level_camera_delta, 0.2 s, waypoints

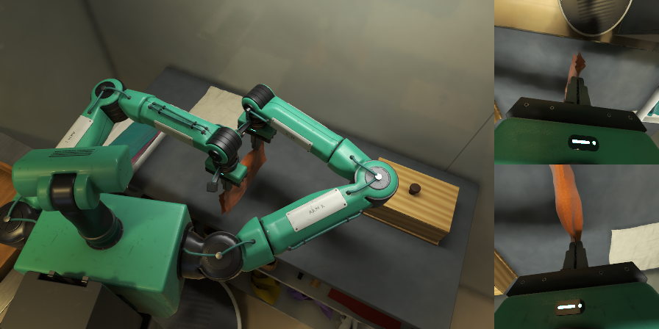R 21 951 695, -2 100 1, -87 -2 50, 2. L -66 950 544, -1 100 0, -87 -1 50, 2. Base. Camera 1132, -1 84 55, 100 1 0

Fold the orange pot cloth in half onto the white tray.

R477493513501500502501 L478493514501500502501 B500500500
